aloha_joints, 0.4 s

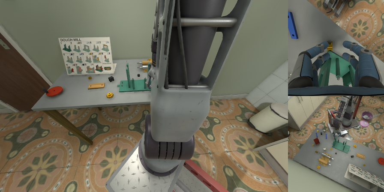R joints 53 6 137 1 37 -134, 522 -272 79, 0 1 -100, 16 99 1, 36, tips 18 -27 147, 18 26 147, -18 26 147, -18 -26 147. Torso joints 308. Base. Head -51 47. Camera 291 128 480, 43 -53 -73, -78 -62 0
[0.918, 0.109, 2.383, 0.014, 0.654, -2.337, 0.29, 0.018, -0.027, 0.147, 0.018, 0.026, 0.147, -0.018, 0.026, 0.147, -0.018, -0.026, 0.147, 0.308, 0.000, 0.000, 0.000, -0.898, 0.817]

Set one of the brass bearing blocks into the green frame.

[0.971, 0.225, 2.376, -0.001, 0.540, -2.371, 0.28, 0.018, -0.026, 0.147, 0.018, 0.026, 0.147, -0.018, 0.026, 0.147, -0.018, -0.026, 0.147, 0.308, 0.000, 0.000, 0.000, -0.895, 0.817]
